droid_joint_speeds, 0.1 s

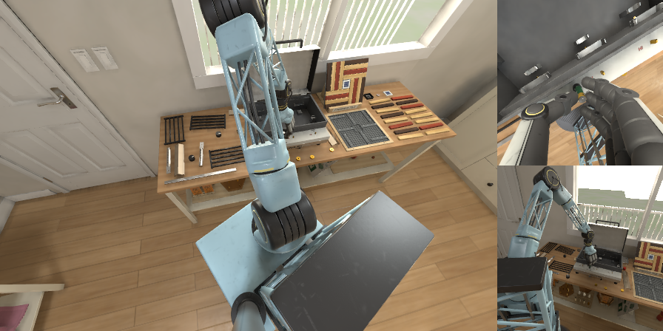R joints 14 42 -35 117 23 30 85, 447 -420 171, -15 -13 -98, -82 -53 20, 10, tips 0 -15 175, 30 11 177, 0 18 179, -30 11 177. Torso joints 597. Base. Camera -5 162 954, 42 -32 -85, -60 -80 0

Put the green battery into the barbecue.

[0.04, 0.03, 0.03, -0.01, 0.02, -0.03, -0.02, 1.00, 0.000, 0.000, 0.000, 0.000, 0.000, 0.000, 0.000, 0.012, 0.003, 0.000, 0.000, 0.000, 0.000, 0.000, 0.000, 0.00]
